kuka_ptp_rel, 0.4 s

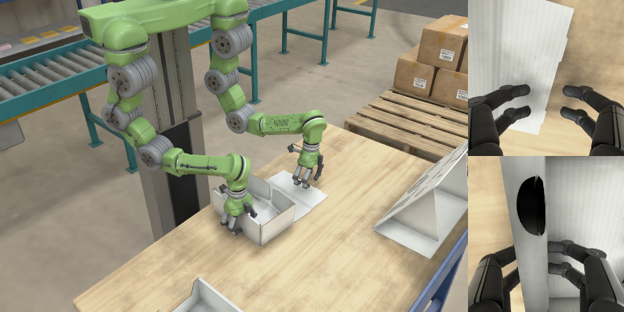R joints -21 -28 57 74 134 128 66, 397 -75 825, 0 0 -100, 1 100 0, 4, tips 18 -13 130, 18 7 130, -18 7 130, -18 -13 130. L joints 14 -19 36 93 129 141 34, 401 261 832, 1 -7 -100, -20 98 -7, 45, tips 18 31 131, 18 -30 131, -18 -30 131, -18 30 131. Torso joints 739. Base. Camera 1193 -727 1839, -64 52 -57, 66 75 -5

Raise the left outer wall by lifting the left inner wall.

R: GRIP(0.0)
L: PTP_REL {A1 -2.56, A2 -0.81, A3 -2.38, A4 1.91, A5 2.04, A6 -2.83, A7 4.53}
L: GRIP(44.8)
